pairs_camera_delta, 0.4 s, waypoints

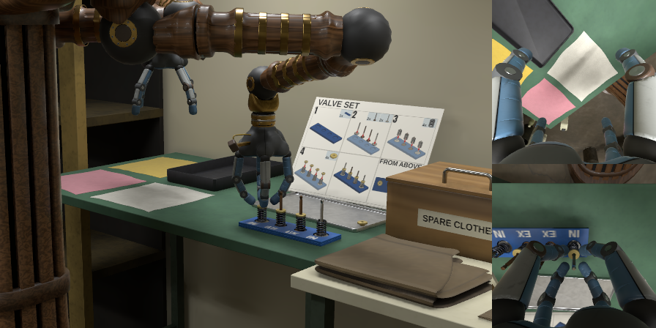R 42 83 1947, 0 98 19, -6 -19 98, 34, tips 0 -27 179, 27 0 179, 0 27 179, -27 0 179. L -229 -166 2248, 0 98 20, 75 13 -65, 195, tips 0 110 179, 110 0 179, 0 -110 179, -110 0 179. Base. Camera 1377, 0 -98 -20

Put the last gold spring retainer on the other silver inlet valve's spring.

R: position x=+6 y=-54 z=-12 rotation rx=-0.1 ry=+0.0 rz=+0.0 grip=-1 thumb thumb_x=+0 thumb_y=+1 thumb_z=+0 index index_x=-1 index_y=+0 index_z=+0 middle middle_x=+0 middle_y=+0 middle_z=+0 ring ring_x=+0 ring_y=+0 ring_z=+0 | L: position x=+0 y=+0 z=+0 | base forward=+0 left=+0 turn_left=+0.0
